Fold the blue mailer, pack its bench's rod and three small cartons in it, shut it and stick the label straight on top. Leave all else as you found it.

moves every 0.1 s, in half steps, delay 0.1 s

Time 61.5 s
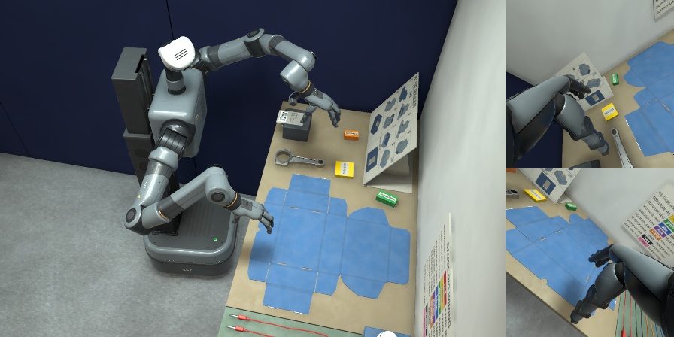C550 R491860492500600500599500490096t517487622i529606624m506607625r482607621e393863498 L554824575499600500401499510096t517513622i529394623m506393625r482393621e500799659

hold
R500496500 L500496500
R500488500e500488500 L500488500e500488500
R500478500e498476500 L498478500e500476500
R500468502e498466502 L498468500e500466502
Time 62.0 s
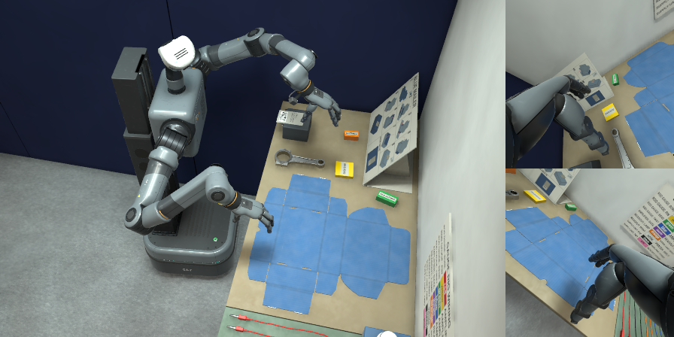C550 R491858492500600500599500490096t517487622i529606624m506607625r482607621e393862498 L554823575499600500401499510096t517513622i529394623m506393625r482393621e500798659

R498458502e500460500 L500458502e500460500
R498448500e504456498 L500448502e498454498
R500450500e504456498 L500450500e498456498
R500452500e502456498 L500452500e498456498
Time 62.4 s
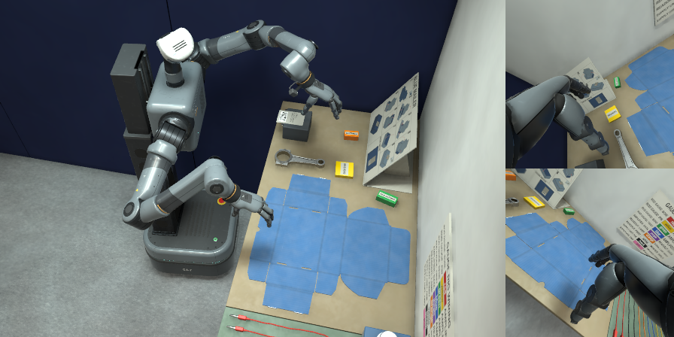C550 R491848492500600500599500490096t517487622i529606624m506607625r482607621e393853498 L554813575499600500401499510096t517513622i529394623m506393625r482393621e500789659

R500460500e500460500 L500460500e500460500
R500460500e500460500 L500460500e500460500
R500458502e500458500 L500458500e500460500
R500460500e500458500 L500460500e500460500
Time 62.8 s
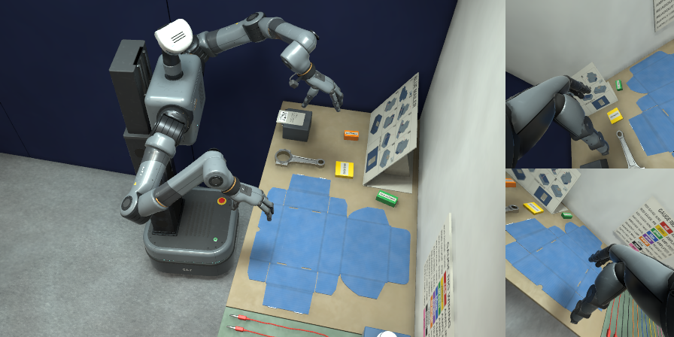C550 R491839492500600500599500490096t517487622i529606624m506607625r482607621e394844497 L554804575499600500401499510096t517513622i529394623m506393625r482393621e500780659

R500460500e500460500 L500460500e500460500
R500460500e500460500 L500460500e500460502
R500458502e500460500 L500458500e500458502
R500458502e500458500 L500458502e500458502
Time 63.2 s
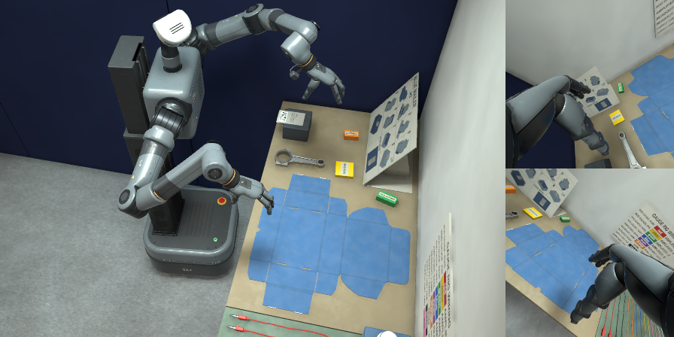C550 R491830492500600500599500490096t517487622i529606624m506607625r482607621e394835497 L554795574499600500401499510096t517513622i529394623m506393625r482393621e500771658

R500458500e500458500 L500458502e500458502
R500458500e500458500 L498458500e500458500
R500458500e500458500 L498458500e500458500
R500458500e500458500 L500458500e500460500
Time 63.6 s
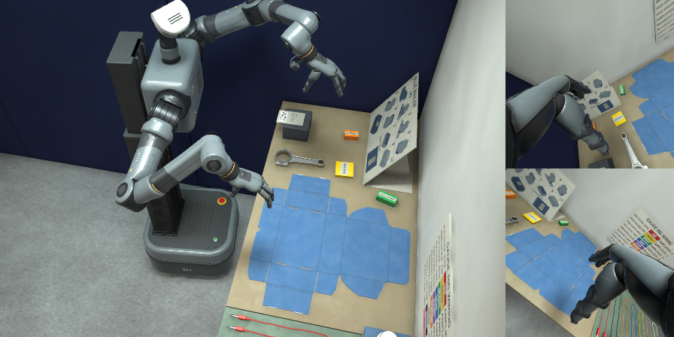C550 R491821492500600500599500490096t517487622i529606624m506607625r482607621e394826497 L554786575499600500401499510096t517513622i529394623m506393625r482393621e500762659

R500460500e500460500 L500460500e500460500
R500460500e500460500 L500460500e500460500
R500464500e498462502 L500464500e502460502
R500472500e494464504 L500472500e504464504
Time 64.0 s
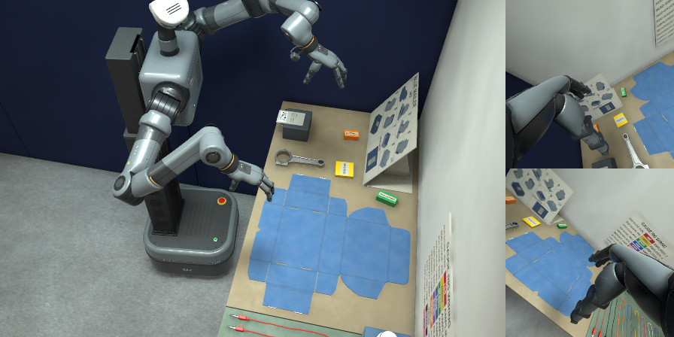C550 R491813492500600500599500490096t517487622i529606624m506607625r482607621e394817497 L554777575499600500401499510096t517513622i529394623m506393625r482393621e500753659

R500484502e494478504 L500484502e502478504
hold
hold
hold
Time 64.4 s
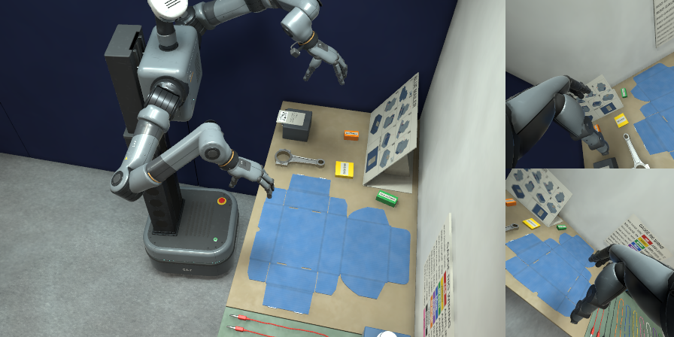C550 R491810492500600500599500490096t517487622i529606623m506607625r482607621e393812498 L554774575499600500401499510096t517513622i529394623m506393625r482393621e500748659

hold
R498498500
B500500499
B500500495
B500500488
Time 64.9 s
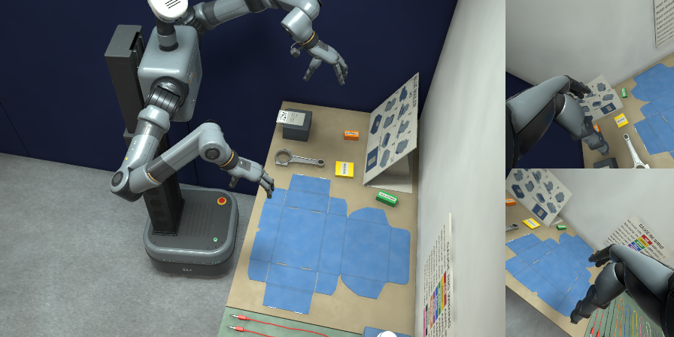C550 R491810492500600500599500490096t517487622i529606623m506607625r482607621e393812498 L554774575499600500401499510096t517513622i529394623m506393625r482393621e500748659

B500500479
R498500498 L498500496 B500500471
B500500465
B500500459
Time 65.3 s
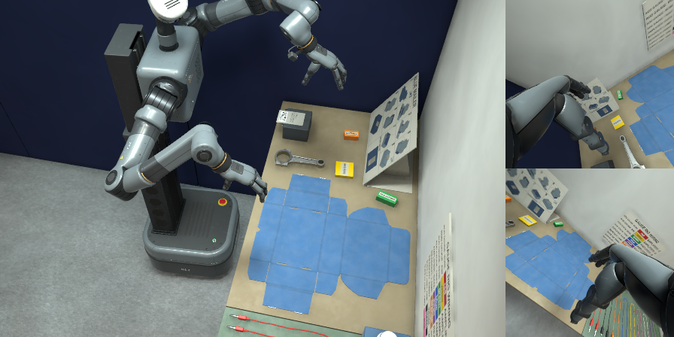C550 R484810488500600500599500484096t517487622i529606623m506607625r482607621e387812499 L551774567499600500401499516096t517513622i529394623m506393625r482393621e502748654

R498500500 B500500453
B500500447
R498498500 L498498500 B500500442
L498498498 B500500436
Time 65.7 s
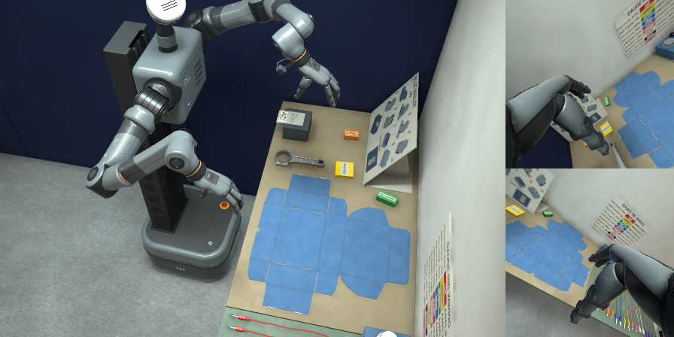C550 R465810479500600500596500471096t517487622i529606623m506607625r482607621e370813503 L543774548499600500404499529096t517513622i529394623m506393625r482393621e506748641

B500500431
R498500500 B500500427
R498500500 L498500500 B500500424
B500500420
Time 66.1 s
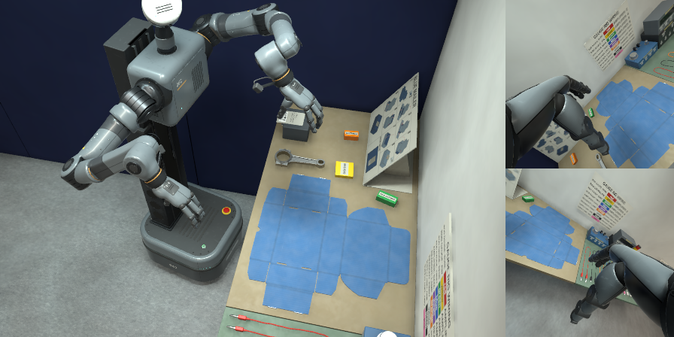C550 R436810470500600500588500452096t517487622i529606623m506607625r482607621e348813513 L526774522499600500412499548096t517513622i529394623m506393625r482393621e508748620

B500500418
L498498500 B500500416
B500500415
B500500414
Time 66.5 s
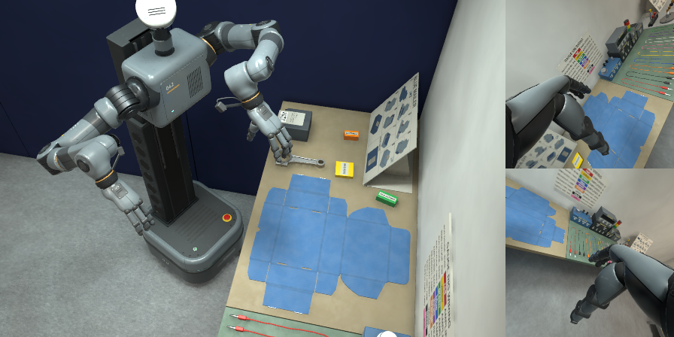C550 R399810468500600500574500433096t517487622i529606623m506607625r482607621e324813531 L499774496499600500426499567096t517513622i529394623m506393625r482393621e506748596

B500500414
B500500415
B500500416
B500500418
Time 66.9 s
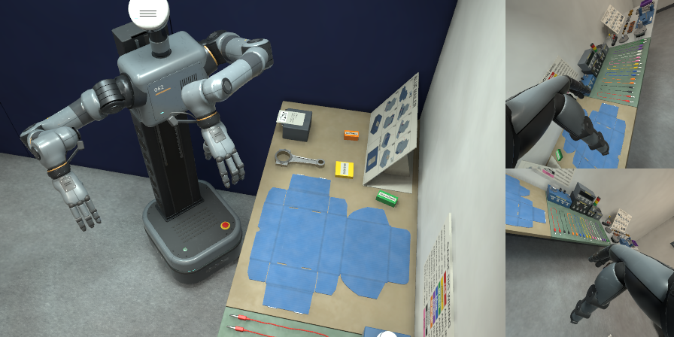C550 R361810475500600500555500416096t517487622i529606623m506607625r482607621e305813555 L465774477500600501446499584096t517513622i529394623m506393625r482393621e497748572

B500500421
B500500424
L502500502 B500500428
B500500433
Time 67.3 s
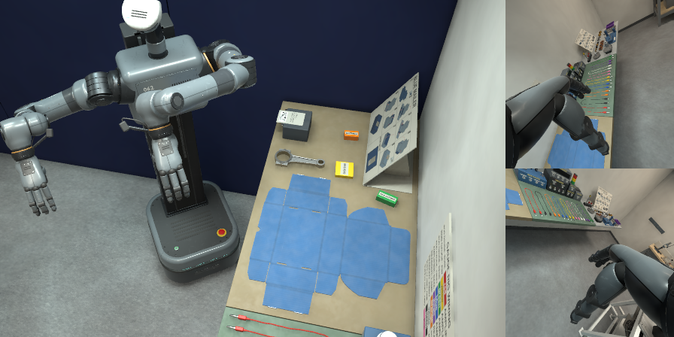C550 R329810490500600500533500406096t517487622i529606623m506607625r482607621e293813581 L430774468500600501467499594096t517513622i529394623m506393625r482393621e483748553

B500500438
B500500443
B500500448
B500500455
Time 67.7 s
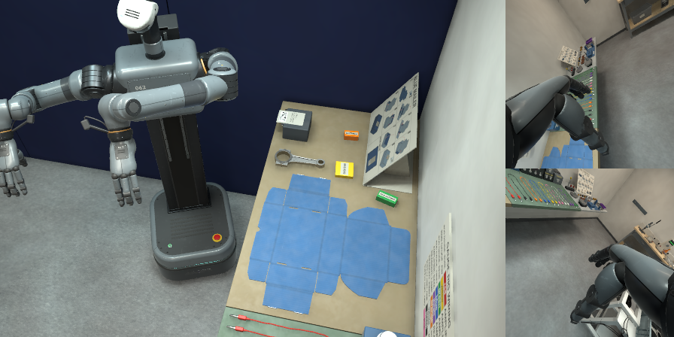C550 R306810508500600500515500401096t517487622i529606623m506607625r482607621e288813603 L401774467500600501485499599096t517513622i529394623m506393625r482393621e470748540

L504500500 B500500462
B500500469
R504498498 B500500475
B500500482
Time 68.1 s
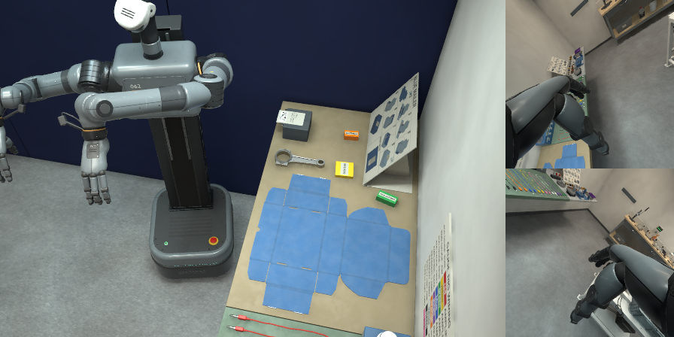C550 R293810521500600500503500400096t517487622i529606623m506607625r482607621e287813618 L383774469500600501497499600096t517513622i529394623m506393625r482393621e460748533

R502500498 L504500500 B500500490
R502500498 B501500497
B506500500
B514500501
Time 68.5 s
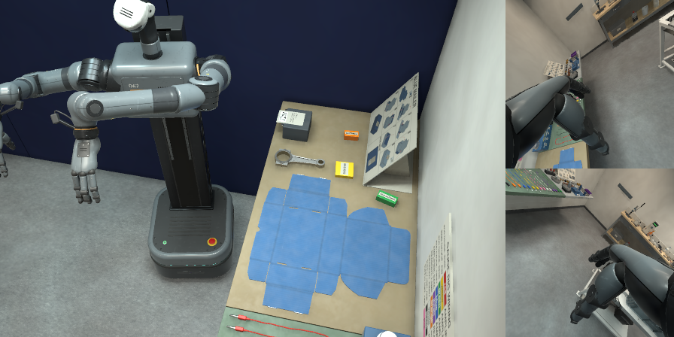C550 R290810524500600500499500400096t517487622i529606623m506607625r482607621e287812622 L378774470500600500501500600096t517513622i529394623m506393625r482393621e457748531

B523500501
B532500500
B540500500
B547500500
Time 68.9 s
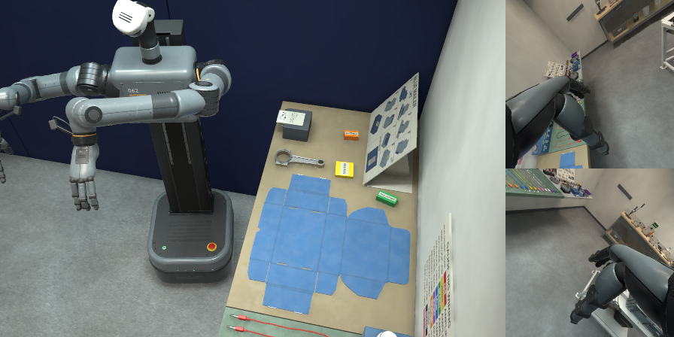C550 R290809516500600500499500400096t517487622i529606623m506607625r482607621e286812613 L378774461500600500501500600096t517513622i529394623m506393625r482393621e457748522

L500500496 B553500500
B559500500
B564500500
B567500500
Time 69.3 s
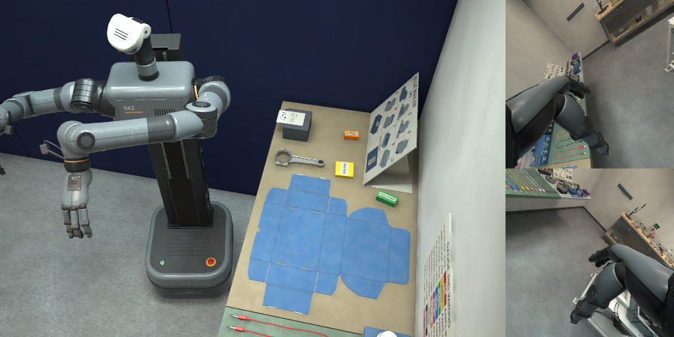C550 R290810493500600500499500400096t517487622i529606623m506607625r482607621e286812590 L378774438500600500501500600096t517513622i529394623m506393625r482393621e457748499

B569500500
B570500500
B569500500
B568500500
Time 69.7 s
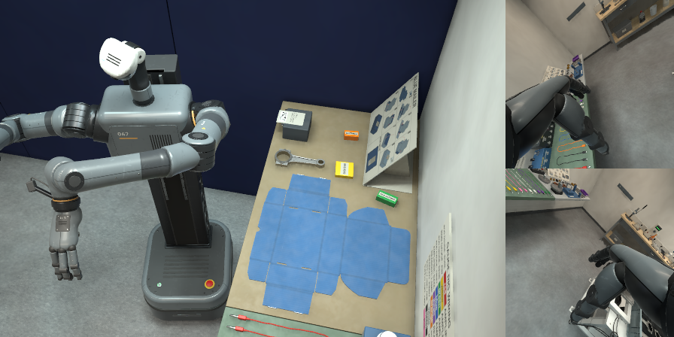C550 R289810463500600500499500400096t517487622i529606623m506607625r482607621e286812561 L377774408500600501501499600096t517513622i529394623m506393625r482393621e456748470

B566500500
B562500500
B557500499
B551500499
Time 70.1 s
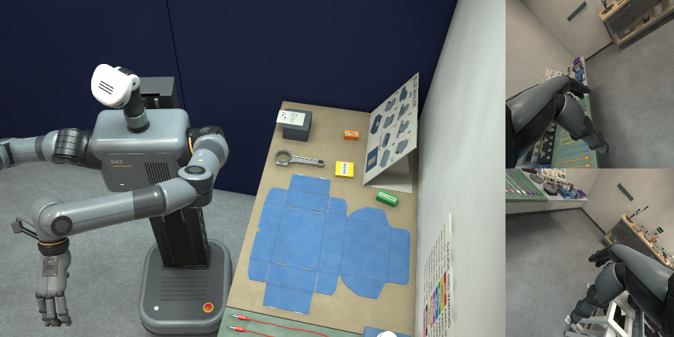C550 R289810434500600500499500400096t517487622i529606623m506607625r482607621e285812532 L377774379500600501501499600096t517513622i529394623m506393625r482393621e456748442

B544500500
B537500500
B529500500
B520500500
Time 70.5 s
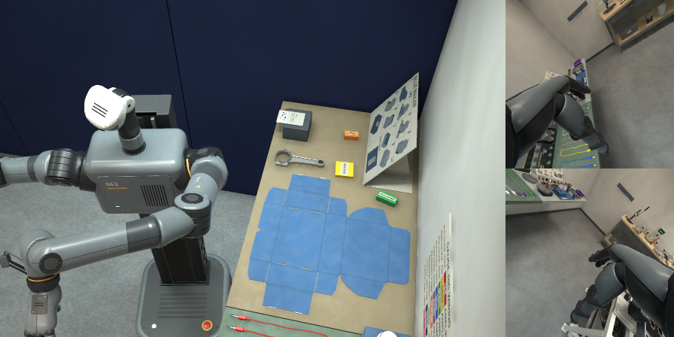C550 R289810415500600501499501400096t517487622i529606623m506607625r482607621e285812513 L377774360500600501501499600096t517513622i529394623m506393625r482393621e456748422

B511500500
B503500501
B499500506
B496500514
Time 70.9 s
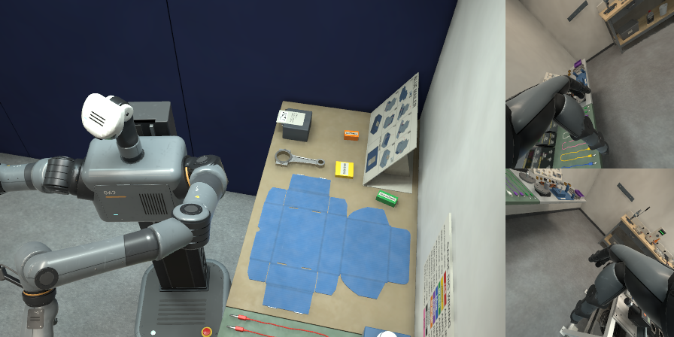C550 R289810409500600501499501400096t517487622i529606623m506607625r482607621e285812507 L377774354500600501501499600096t517513622i529394623m506393625r482393621e456748416

B495500523
L504502496 B494500531
R504500496 L506502498 B492500539
B490499545
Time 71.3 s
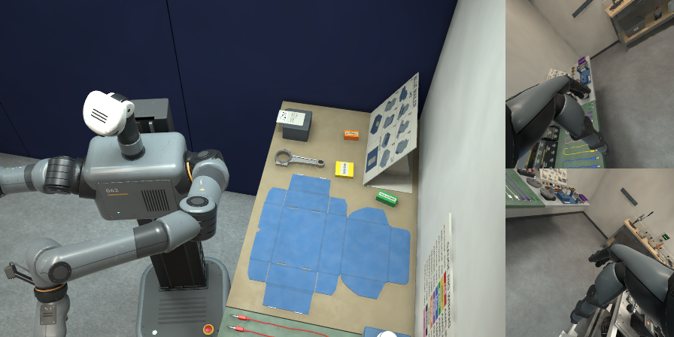C550 R294810405500600500505500400096t517487622i529606623m506607625r482607621e285812502 L385774355500600501495499600096t517513622i529394623m506393625r482393621e461748421

B489499551
L502496504 B488499557
L502498500 B487499562
R502500500 B486499567
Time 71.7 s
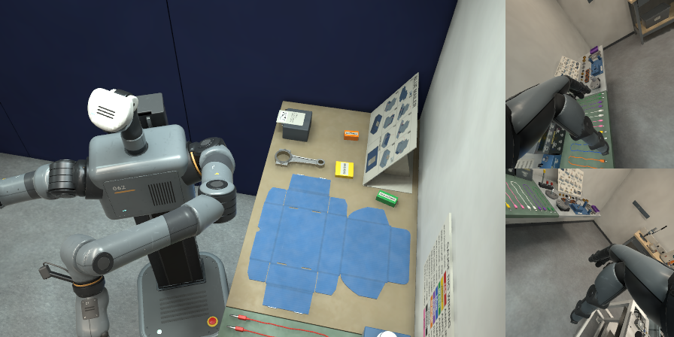C550 R310810393500600500520500402096t517487622i529606623m506607625r482607621e286812488 L408774358500600501480499598096t517513622i529394623m506393625r482393621e473748435

B485499571
L502500502 B484499576
R502498502 B483499579
B483498582
